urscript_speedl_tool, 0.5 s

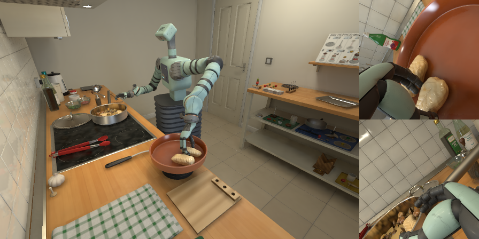R -479 434 1287, 1 10 -99, -100 0 -1, 46, tips 13 10 104, 18 69 105, 3 69 105. L 40 439 605, 26 95 -15, 52 0 85, 44, tips 12 -11 105, 18 -68 105, 3 -67 106. Base. Camera 1437, 0 44 90, 100 1 0

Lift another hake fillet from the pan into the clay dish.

speedl(in_tool([0.000, -0.001, -0.001, 0.00, 0.00, 0.00]), a=5) # right
rq_move(109) # right
set_thumb([0.000, 0.000, 0.000]) # right
set_index([0.000, 0.000, 0.000]) # right
set_middle([0.000, 0.000, 0.000]) # right
speedl(in_tool([0.009, -0.004, -0.151, 0.04, 0.00, 0.13]), a=5) # left
rq_move(120) # left
set_thumb([0.000, -0.002, 0.000]) # left
set_index([0.000, 0.002, 0.002]) # left
set_middle([0.000, 0.000, 0.000]) # left
set_base([0.000, 0.000, 0.000])
